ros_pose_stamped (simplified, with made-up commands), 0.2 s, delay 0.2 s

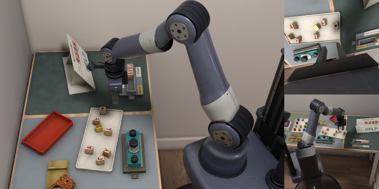R 299 -374 132, 1 -1 -100, -33 -95 0, 34. Base. Camera 670 630 1252, -30 -63 -72, -91 42 2
pose: {position: {x: 0.2985, y: -0.3740, z: 0.1317}, orientation: {x: 0.986, y: -0.166, z: 0.006, w: 0.003}}
gripper: {position: 0.0338}
base: {forward: 0.0000, left: 0.0000, turn_left: 0.000}

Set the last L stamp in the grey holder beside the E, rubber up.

pose: {position: {x: 0.3696, y: -0.2805, z: 0.1193}, orientation: {x: 0.965, y: 0.262, z: 0.005, w: -0.001}}
base: {forward: 0.0000, left: 0.0001, turn_left: 0.000}
